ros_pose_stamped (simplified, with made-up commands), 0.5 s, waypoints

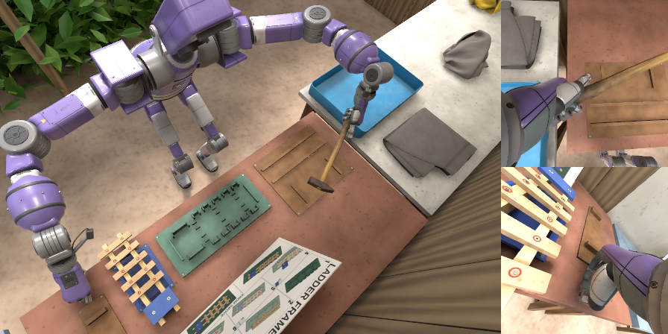R 499 -610 797, -3 -21 -98, 99 -16 0, 0, tips 17 36 106, 19 56 107, 7 43 72, -10 40 63. L 535 363 908, -44 -56 -70, -72 -25 65, 0, tips 64 -97 79, 22 -38 63, 5 -41 52, -12 -41 47. Base. Camera 781 -295 1770, -30 31 -90, 60 79 8
right_pose: {position: {x: 0.4995, y: -0.6104, z: 0.7975}, orientation: {x: 0.759, y: 0.643, z: -0.080, w: 0.068}}
right_gripper: {position: 0.0000}
right_thumb: {thumb_x: 0.0174, thumb_y: 0.0364, thumb_z: 0.1060}
right_index: {index_x: 0.0187, index_y: 0.0559, index_z: 0.1075}
right_middle: {middle_x: 0.0067, middle_y: 0.0435, middle_z: 0.0716}
right_ring: {ring_x: -0.0099, ring_y: 0.0401, ring_z: 0.0634}
left_pose: {position: {x: 0.5353, y: 0.3628, z: 0.9075}, orientation: {x: 0.789, y: -0.477, z: -0.048, w: 0.384}}
left_gripper: {position: 0.0000}
left_thumb: {thumb_x: 0.0641, thumb_y: -0.0968, thumb_z: 0.0786}
left_index: {index_x: 0.0222, index_y: -0.0384, index_z: 0.0630}
left_middle: {middle_x: 0.0055, middle_y: -0.0412, middle_z: 0.0524}
left_ring: {ring_x: -0.0120, ring_y: -0.0407, ring_z: 0.0471}
base: {forward: 0.0000, left: 0.0000, turn_left: 0.000}

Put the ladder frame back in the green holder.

right_pose: {position: {x: 0.5008, y: -0.6120, z: 0.8112}, orientation: {x: 0.757, y: 0.647, z: -0.073, w: 0.062}}
right_gripper: {position: 0.0054}
right_thumb: {thumb_x: 0.0173, thumb_y: 0.0323, thumb_z: 0.1061}
right_index: {index_x: 0.0184, index_y: 0.0609, index_z: 0.1076}
right_middle: {middle_x: 0.0057, middle_y: 0.0435, middle_z: 0.0734}
right_ring: {ring_x: -0.0099, ring_y: 0.0402, ring_z: 0.0653}
left_pose: {position: {x: 0.5352, y: 0.3626, z: 0.9084}, orientation: {x: 0.786, y: -0.480, z: -0.040, w: 0.388}}
left_thumb: {thumb_x: 0.0643, thumb_y: -0.0952, thumb_z: 0.0797}
left_index: {index_x: 0.0224, index_y: -0.0393, index_z: 0.0585}
left_middle: {middle_x: 0.0051, middle_y: -0.0447, middle_z: 0.0522}
left_ring: {ring_x: -0.0122, ring_y: -0.0421, ring_z: 0.0463}
